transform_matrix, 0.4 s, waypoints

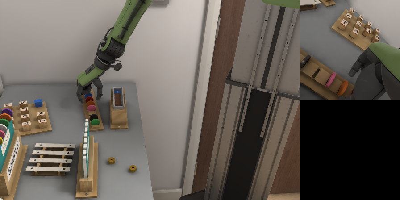R 121 -595 49, -7 3 -100, 64 -77 -7, 28, tips 15 17 125, 15 77 125, 6 44 74, -10 41 66. Base. Camera 1094 18 787, -78 -30 -54, -38 92 5
matrix: 0.769 0.635 -0.069 0.121 0.638 -0.770 0.028 -0.595 -0.035 -0.065 -0.997 0.049; gripper: 0.028; thumb: 0.015 0.017 0.125; index: 0.015 0.077 0.125; middle: 0.006 0.044 0.074; ring: -0.010 0.041 0.066
base: 0.000 0.000 0.000

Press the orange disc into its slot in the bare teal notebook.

matrix: 0.770 0.634 -0.065 0.122 0.637 -0.771 0.023 -0.595 -0.035 -0.059 -0.998 0.037; gripper: 0.019; thumb: 0.015 0.024 0.125; index: 0.015 0.070 0.125; middle: 0.006 0.044 0.075
